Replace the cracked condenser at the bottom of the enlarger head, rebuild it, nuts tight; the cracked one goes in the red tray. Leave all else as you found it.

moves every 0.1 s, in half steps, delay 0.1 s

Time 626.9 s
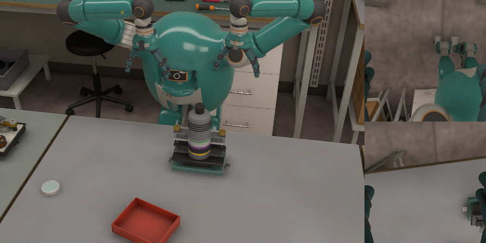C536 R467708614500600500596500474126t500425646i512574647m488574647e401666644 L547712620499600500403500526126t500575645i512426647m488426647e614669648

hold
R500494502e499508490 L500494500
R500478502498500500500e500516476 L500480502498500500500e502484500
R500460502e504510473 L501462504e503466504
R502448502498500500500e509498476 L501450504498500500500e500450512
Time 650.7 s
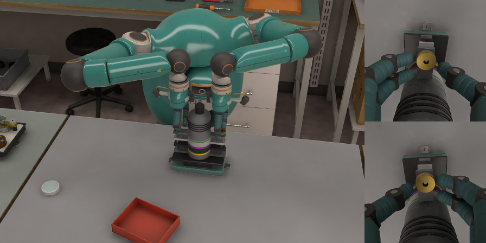C536 R496723553500600500519500598029t500476646i512523647m488523646e423675551 L526724549500600500481500402029t500524646i512477647m488478646e595667583

R460498500 L540500502
R465500534 L539502470t500493498
R497500545m500492499 L501502456t500492498
R534500535m500496500 L462500464t500498499
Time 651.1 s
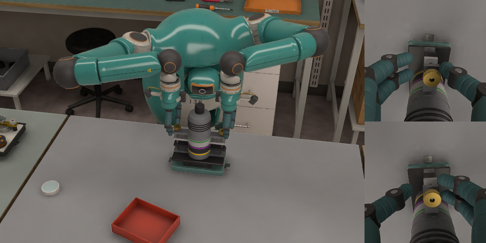C536 R489723554500600500519500598031t500476646i512523647m488526647e416675556 L534724549500600500481500402031t500526646i512477647m488478646e601667585

R546500499m500499500 L452500499
R539500466t500503499 L463500530
R506502457t500506499 L497500545m500504499
R468500465 L532498539m500501500
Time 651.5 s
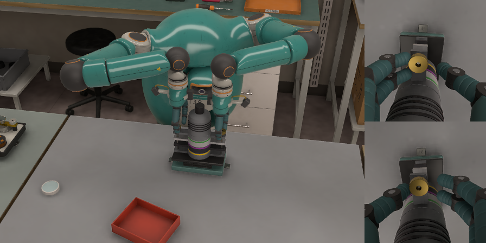C536 R496723554500600500519500598031t500474646i512523647m488522647e423675551 L526724548500600500481500402030t500523645i512475647m488476646e594667582

R452500499t500501500e453488529 L546498501
R459500532i500495499e460488526 L541502468
R497500545t500499500m500493499e496492504 L503502455t500493499
R534500535i500499500 L464500463t500498500
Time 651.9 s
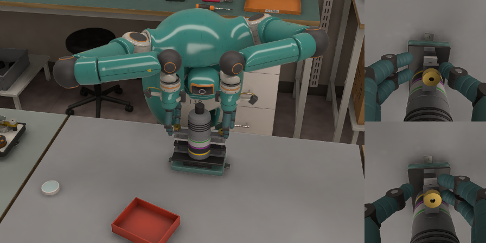C536 R489723554500600500519500598031t500477646i512523647m488526647e415674556 L534724549500600500481500402031t500525645i512477647m488477646e601668585

R546500499m500499500 L452500499
R539502466t500503499 L463502532m500507499
R506502457t500506499 L497500547
R466500465 L534498537m500502500
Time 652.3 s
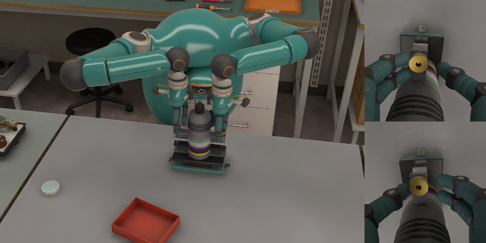C536 R496723554500600500519500598031t500474646i512523647m488522647e423675551 L526724548500600500481500402030t500523645i512475647m488476647e594667582

R452498501t500501500 L546500501
R459500532 L539502470
R494500543m500494498 L499502456t500494499
R534500535m500497499 L462500464t500498500
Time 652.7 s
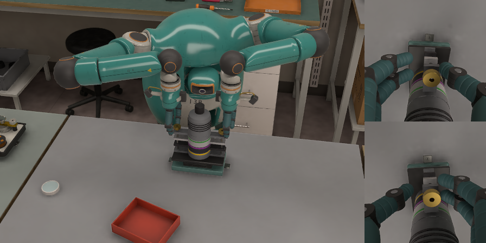C536 R489723554500600500519500598031t500477645i512523647m488525647e416675555 L534724549500600500481500402031t500525646i512477647m488478647e601668585

R546500499 L454500499
R539500466e536498482 L467500532t500501500
R504502457t500506499 L499500544m500504499
R466500465t500502499 L532500537m500501500
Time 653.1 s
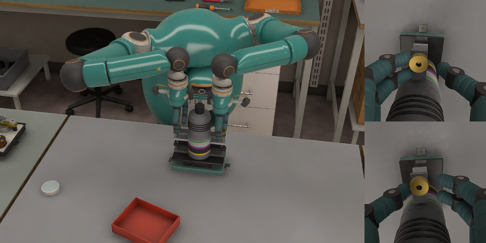C536 R496723554500600501519500598031t500475646i512523647m488522646e423675551 L526724548500600500481500402030t500523646i512475647m488476647e594668582

R452500501 L544500501
R461500532i500496499m500498500 L539502470t500494499
R498500542m500494499 L501500456t500493499
R536500535 L464500463t500498500
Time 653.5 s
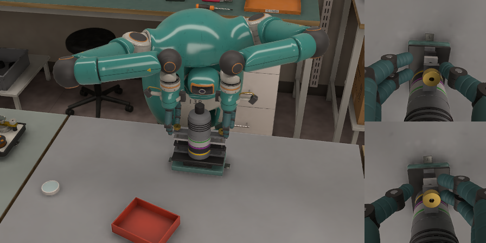C536 R489723554500600500519500598030t500477645i512523647m488525647e415674556 L534724549500600500481500402031t500526646i512477647m488477647e601668585

R546500499 L452500499
R537500468t500503500 L465500532
R504502457t500506499 L499500544i500503499m500504499e519486510
R466500463t500502500 L534500537m500501499
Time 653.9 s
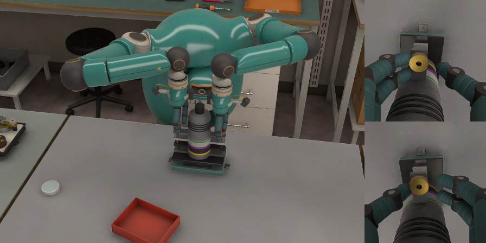C536 R497723554500600500519500598031t500475645i512522647m488523647e423675551 L526724548500600500481500402030t500523646i512475647m488476647e594668582

R452498499i500499500 L546500501
R461500532e459486528 L539500470
R497502545 L501502456t500493498
R534500537 L464500463t500498499
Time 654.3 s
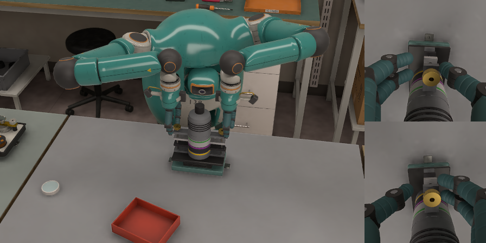C536 R489723553500600500519500598031t500476645i512523647m488525647e416675555 L534723549500600500481500402031t500525646i512477646m488477646e601667585

R540502500 L458502498
R531500471 L471500527t500501500
R518500476t500506499 L485500528m500505500
R505498489 L495498513m500502500
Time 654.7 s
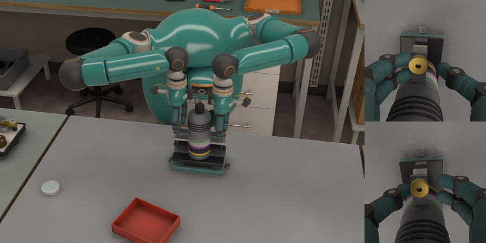C536 R496723554500600500519500598031t500475646i512523647m488523647e422675552 L527724548500600500481500402030t500523645i512476647m488476646e594667583

Rt500501500
hold
Lt500498500i500503500m500502500
R496500500500506500500t500505499i500496499m500496499 L506500497500506500500t500496499i500503499m500503499
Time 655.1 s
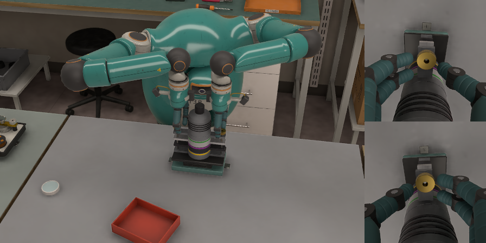C536 R496723553500600500519500598029t500477646i512523647m488522647e423675551 L526723549500600500481500402029t500524645i512477646m488478647e595667583

R492500501500514500500t500502500i500498500m500498500 L508500497500514500500t500498500i500502500m500502500
R488502501500518500500t500506498i500495499m500496499 L510500497500518500500t500496499i500503499m500504499
R488502501500516500500t500499500i500500501m500500501 L510502497500516500500t500501500i500499500m500499500
R494500501500510500500i500501500 L506502497500510500500t500501501i500500501m500499501
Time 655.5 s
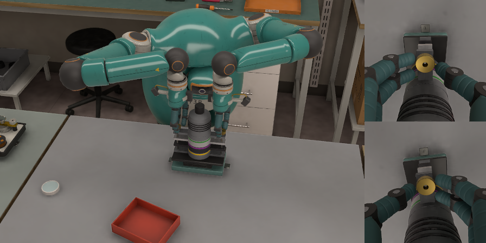C536 R495723553500600500527500596023t500480645i512520646m488520646e421675552 L528723549500600500473500404024t500521645i512480646m488480646e595667583

L502500498i500499501
Ri500501500
Rt500503500i500496500m500495499 L500500500t500496500i500504500m500504500
Rt500509500i500495500m500494499 Lt500495500i500505500m500506500
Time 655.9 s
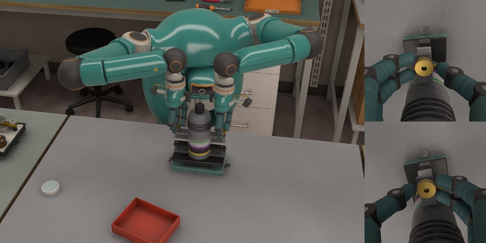C536 R494723553500600500531500595025t500479645i512521647m488520647e420674553 L528723548500600500469500405025t500522646i512479647m488479647e596668583

Rt500504500i500495500 Lt500494500i500505500m500506500
Ri500495500m500495500 Lt500495500i500505500m500506500
Rt500503499i500498499m500499500 Lt500499500i500506500m500505500
Rt500509497i500494498m500495498 Lt500495498i500504498m500504498
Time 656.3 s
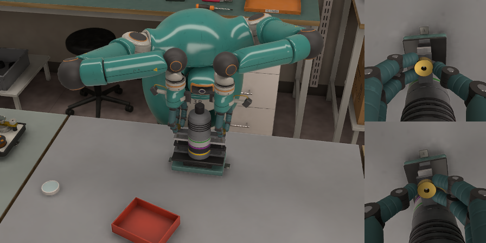C536 R494723553500600500531500595017t500482646i512516647m488515647e420674553 L528723548500600500469500405015t500517646i512484647m488485647e596668583

Rt500516494i500490496m500491496 Lt500490496i500507497m500507497
Rt500517493i500489496m500489496 Lt500485493i500510495m500509495
R500500500500498500500i500488495m500489496 L500500500500498500500m500509496
R500498500500484500500 L500496500500484500500t500488495i500509497m500508497
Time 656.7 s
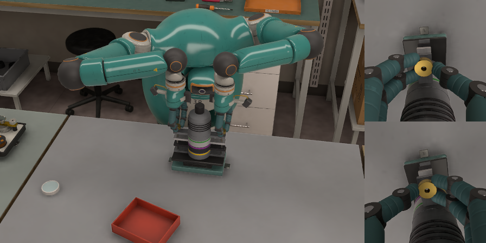C536 R494723553500600500531500595013t500485645i512515646m488514646e420674553 L528724548500600500469500405012t500515645i512485646m488487646e596668583

R500494500500472500500 L500494500500472500500t500489496
R500492500500472500500 L500492500500472500500
R500490500500478500500 L500490500500478500500
R500492500500484500500 L500490500500484500500
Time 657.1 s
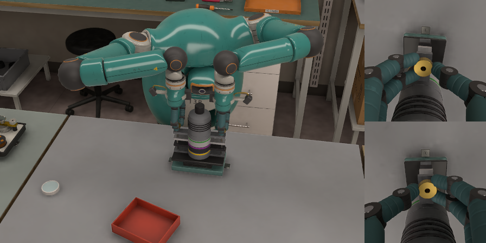C536 R494722553500600500514500599013t500485645i512515646m488514646e421675553 L528722548500600500486500401012t500515645i512485647m488487646e596666583

hold
R500498500
hold
hold
R492486501500506500500 L504484504500504500500
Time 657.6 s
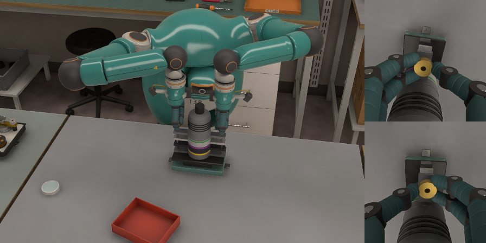C536 R494721553500600500509500600013t500485645i512515646m488514646e421675553 L528721548500600500491500400012t500515645i512485647m488487646e596666584

R484474502500512500500 L513472507500508500500
R472478503500522500500 L527480511500518500500
R460490504500530500500 L540498516500528500500
R452502505500536500500e452484537 L546514519500534500500
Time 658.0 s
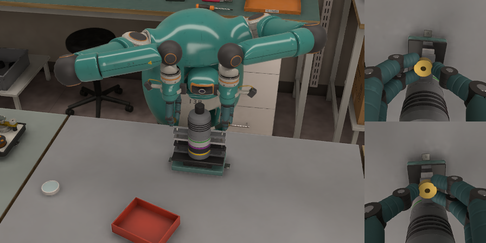C536 R489717554500600500521500598013t500485645i512515646m488514646e418673555 L533718550500600500481500402012t500515645i512485647m488487646e599664585

R450510505500538502500e452490537 L550526521500536500500
R450532505500536502500e450502537 L553544523500536500500
R454554505500534500500 L550558521500534500500
R462580504500528500500 L544578518500530500500
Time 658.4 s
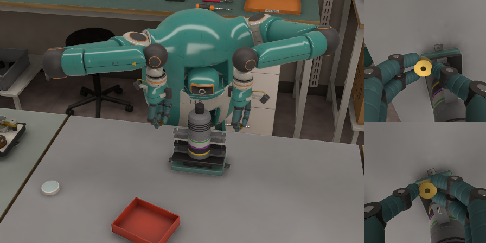C536 R479722555500600500547500588013t500485645i512515646m488514646e407671563 L544725555500600500456500410012t500515645i512485647m488487646e610669589

R472598503500522500500 L536592514500526498500
R484606502500514500500 L523600510500516498500
R492602501500506500500 L515598507500510500500
R496586500500502500500 L508582503e506538499
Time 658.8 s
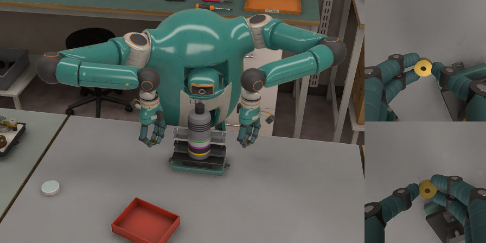C536 R473743555500600500559500581012t500485645i512515646m488514646e400678567 L550745557500600500442500419012t500515645i512485647m488487646e618679591

R498566500 L502562502
R500542502 L500538500i500510496
R500526502 L500524500
R500512500 L500510500
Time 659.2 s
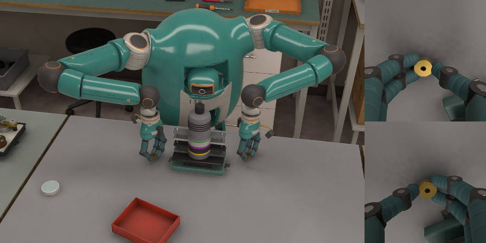C536 R473756555499600500559500580012t500485645i512515646m488514646e401684565 L551757558500600500441500420012t500515645i512485646m488487646e618686591

L500508500
Lt500487495i500511496m500510497
Lt500486494i500513495m500511496
Rt500511496i500491497m500491497 Lt500488496i500510497m500509497
Rt500504499i500497499m500497499 L500506500t500496499i500503499m500503499
R500500498t500499500i500501500m500501500 L500504500t500501500i500499500m500499500
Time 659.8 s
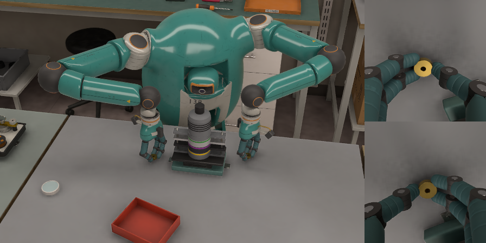C536 R473757555499600500559501580012t500485645i512515646m488515646e401685565 L551757558500600500441500420012t500515645i512485646m488487646e618687591

Rt500498500i500502500m500502500 L500502500t500503500i500498500m500498500
R500496498500502500500t500496500i500503500m500503500 L500500500t500504500i500497500m500497500
R500480500500508500500t500495500i500504500m500504500 Lt500505500i500495500m500495500
R500456500500516500500t500493500i500506500m500506500 Lt500507500i500492500m500491500
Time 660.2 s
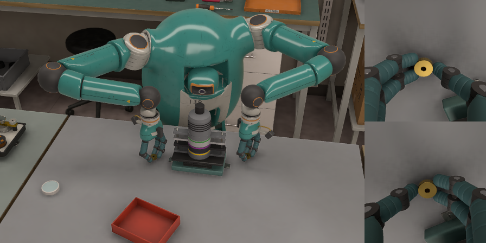C536 R473756555499600500560500580019t500482645i512518646m488517646e401685565 L551757557500600500441500420017t500517645i512483646m488484646e618687591

R500432500500526500500t500495500i500504500 Lt500508501i500492501m500491501
R500414500500534500500m500503500 Li500496501m500495501
R500408498500538500500 Lt500501500m500499500
R500406498502538500500e501458512 Lt500499500
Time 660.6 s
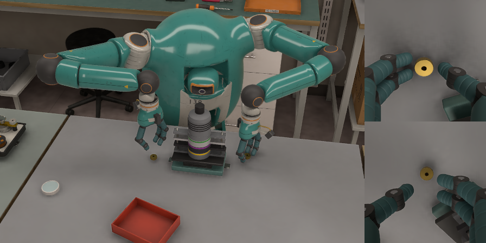C536 R473740555500600499576501565029t500477645i512523646m488522646e400679567 L551757558500600500441500420031t500525646i512476647m488477647e618687591

R500406498502538500500e505460510
R500406500500538502500e507464505
R500408500500536502500
R500406498500536500500
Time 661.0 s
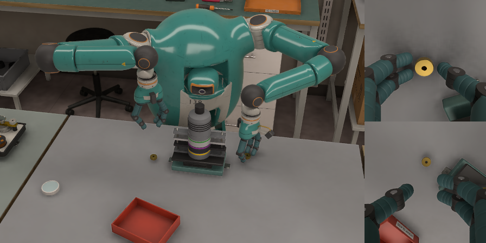C536 R473719555500600500591500540029t500477645i512523646m488522646e400670570 L551756558500600500441500420030t500524645i512476647m488477646e618687591

R502408498500538500500
R508412499500538500500t500495500i500505500m500505500
R524430498500536502500t500486500i500513500m500513500
R544450494500538502500t500479500i500521500m500521500
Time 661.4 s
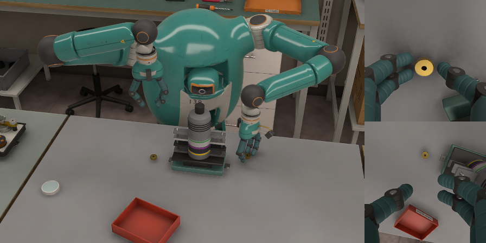C536 R474699555500600500599500513034t500474645i512525646m488525646e403664569 L551756558500600500441500420030t500524645i512476647m488477646e618687591

R567474491500538500500t500480500i500520500m500521500
R585492489500538500500i500514500
R593500488500538500500m500507500e582480457
R593500488500538500500e585478465
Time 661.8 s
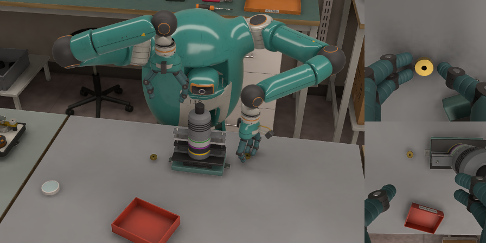C536 R490694553499600500599501485076t500453645i512546647m488546647e417660560 L551757558500600500441500420030t500524645i512476647m488477646e618687591

R589502489500536500500e581486470
R581506490500534498500e572488478
R561506492500528498500
R540508496500520498500
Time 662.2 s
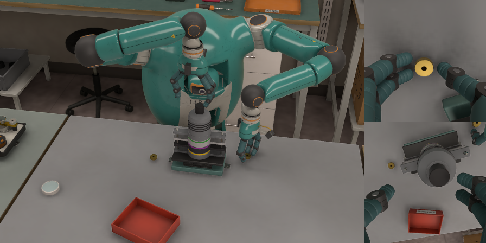C536 R508695551500600500591501459078t500452645i512547647m488547647e435656553 L551756557500600500441500420030t500524645i512476647m488477646e618687591

R518508498
R504502500498502500500
hold
R498500500500500500500
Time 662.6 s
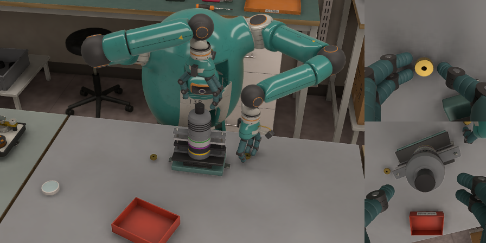C536 R512696550500600500588500453078t500452645i512547647m488547647e440656552 L551757558500600500441500420030t500524645i512476647m488477646e618687591

hold
hold
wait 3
R500524500
R500550500
